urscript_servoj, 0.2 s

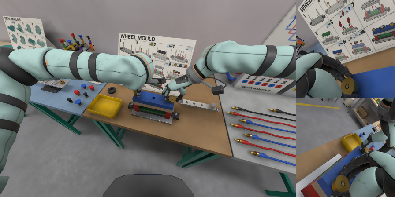R joints 105 73 -83 117 134 -57 -12, 443 -98 986, 0 -1 -100, 9 100 -1, 25, tips 13 21 104, 20 59 105, 5 59 106. L joints 105 45 -75 117 110 -126 156, 484 53 984, 1 -1 -100, -94 -33 -1, 27, tips 12 -19 104, 20 -58 105, 5 -58 105. Torso joints 189. Base. Head 1 39. Camera 181 -1 1303, 64 1 -77, 1 -100 0
servoj([1.8247, 1.2692, -1.4564, 2.0415, 2.3353, -0.9873, -0.2017]) # right
rq_move(175) # right
set_thumb([0.013, 0.021, 0.104]) # right
set_index([0.020, 0.059, 0.105]) # right
set_middle([0.005, 0.059, 0.106]) # right
servoj([1.8258, 0.7886, -1.3011, 2.0473, 1.9160, -2.2032, 2.7255]) # left
rq_move(171) # left
set_thumb([0.012, -0.019, 0.104]) # left
set_index([0.020, -0.058, 0.105]) # left
set_middle([0.005, -0.058, 0.105]) # left
set_torso([0.189])
set_base([0.000, 0.000, 0.0000])
set_head([0.0103, 0.6760])

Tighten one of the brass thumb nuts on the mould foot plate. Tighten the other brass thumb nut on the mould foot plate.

servoj([1.8146, 1.2664, -1.4457, 2.0375, 2.3515, -0.9904, -0.2260]) # right
rq_move(185) # right
set_thumb([0.013, 0.025, 0.103]) # right
set_index([0.019, 0.057, 0.104]) # right
set_middle([0.005, 0.057, 0.105]) # right
servoj([1.8469, 0.7847, -1.3188, 2.0416, 1.9391, -2.2115, 2.7488]) # left
rq_move(182) # left
set_thumb([0.013, -0.023, 0.103]) # left
set_index([0.020, -0.057, 0.104]) # left
set_middle([0.005, -0.056, 0.104]) # left
set_base([0.000, 0.000, -0.0003])
set_head([0.0122, 0.6760])
